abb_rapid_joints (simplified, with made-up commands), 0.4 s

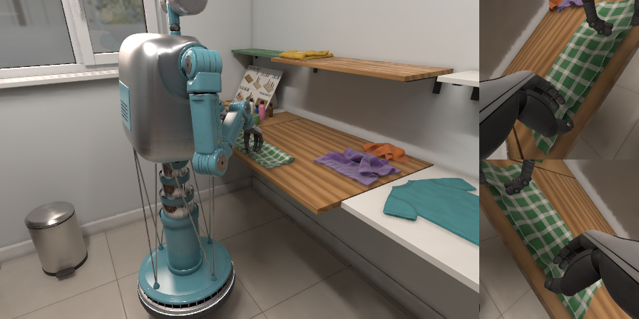R joints -1 12 -34 133 -5 -88 17, 328 -88 823, -7 -3 -100, 95 32 -8, 30, tips 15 24 125, 21 69 125, 4 70 125. L joints 55 44 -93 135 14 -81 77, 327 109 824, -7 3 -100, -95 31 8, 30, tips 15 -24 124, 21 -69 125, 4 -70 125. Torso joints 314. Base. Camera -309 -1121 1328, 44 80 -41, 87 -49 -2
T_ROB_R: MoveAbsJ [-1.1,11.8,-33.9,132.6,-4.6,-88.3,17.0], v10, fine, tool0;
T_ROB_R: g_MoveTo 30.4;
T_ROB_R: Set_thumb [15.2,24.0,124.6];
T_ROB_R: Set_index [20.8,69.1,125.1];
T_ROB_R: Set_middle [4.1,69.6,125.1];
T_ROB_L: MoveAbsJ [54.5,43.8,-93.2,134.8,13.7,-81.1,76.9], v10, fine, tool0;
T_ROB_L: g_MoveTo 30.4;
T_ROB_L: Set_thumb [14.9,-23.9,124.0];
T_ROB_L: Set_index [21.0,-69.2,125.2];
T_ROB_L: Set_middle [3.8,-69.6,125.2];
Set_torso [314.1];
Set_base [0.0,0.0,0.0];

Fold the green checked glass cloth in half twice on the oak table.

T_ROB_R: MoveAbsJ [9.5,13.6,-32.3,133.8,7.5,-100.3,15.0], v150, fine, tool0;
T_ROB_R: g_MoveTo 30.7;
T_ROB_R: Set_thumb [15.2,23.3,124.5];
T_ROB_R: Set_index [21.0,70.0,125.6];
T_ROB_R: Set_middle [4.2,69.5,125.1];
T_ROB_L: MoveAbsJ [62.2,44.2,-89.3,135.0,29.7,-80.1,68.6], v100, fine, tool0;
T_ROB_L: g_MoveTo 30.3;
T_ROB_L: Set_thumb [14.8,-24.0,124.0];
T_ROB_L: Set_index [21.1,-69.1,125.3];
Set_torso [313.0];
